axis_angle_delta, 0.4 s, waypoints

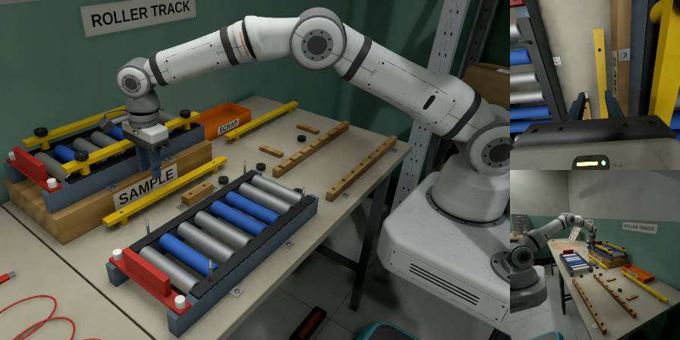R 657 403 124, 0 0 -100, 100 3 0, 36. Base. Camera -51 850 622, 55 -65 -52, -75 -66 2

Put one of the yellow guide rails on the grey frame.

position: 1.5 -6.7 -5.0; rotation: 0.03 -1.00 0.07 7.3
base: 0.0 0.0 0.0
